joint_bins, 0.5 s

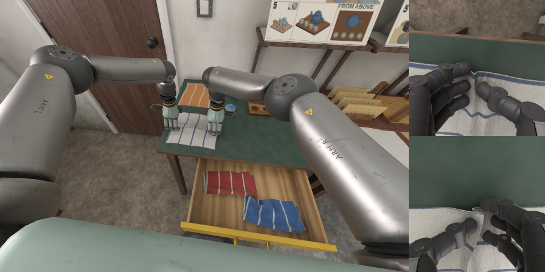R joints 95 -12 -127 43 -67 32 -31, 636 22 796, -3 0 -100, -100 0 3, 15, tips 0 -8 138, 23 13 143, 0 24 145, -23 13 143. L joints 100 24 -125 70 -64 19 -43, 639 235 796, -1 0 -100, 100 0 -1, 6, tips 0 8 138, 23 -16 144, 0 -15 143, -23 -15 143. Torso joints 654. Base. Camera 129 11 1375, 62 8 -78, 13 -99 0

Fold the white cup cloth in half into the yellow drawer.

128 128 128 127 127 130 128 0 128 123 132 128 129 130 128 130 130 128 129 130 128 128 128 127 128 129 128 56 128 135 131 128 124 130 128 125 130 128 126 130 128 128 128 128
